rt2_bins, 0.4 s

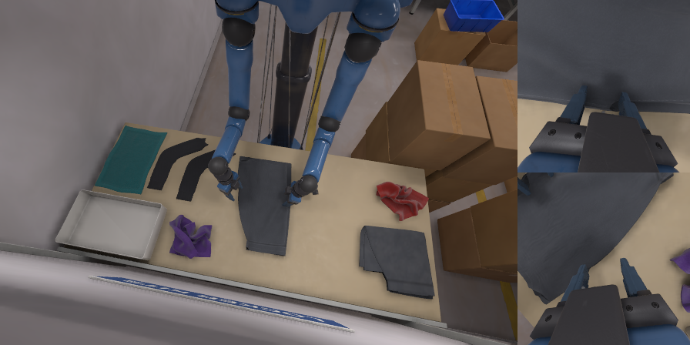R 509 -175 102, 9 25 -96, 94 -33 1, 60. L 466 69 22, 1 -31 -95, -100 -2 -1, 60. Base. Camera 876 -1 1186, -41 -7 -91, -18 98 0

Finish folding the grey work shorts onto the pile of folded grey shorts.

0 105 129 115 126 129 170 93 128 128 128 128 128 128 93 128 128 128
